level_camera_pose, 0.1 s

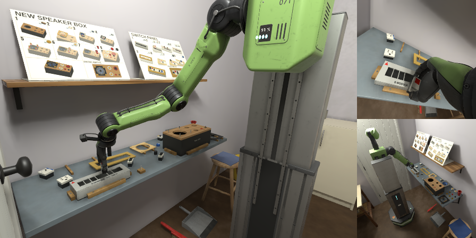R -302 385 693, 2 100 -3, -49 4 87, 39, tips 15 20 124, 24 74 125, 6 75 125, -10 43 56. Base. Camera 1271, 1 25 97, 100 -3 0
R424596423502600497451504587039t500500500i500500500m500500500r500500500 B500500500

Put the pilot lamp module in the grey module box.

R415594423501600497439503579024t502526493i499486497m499487496
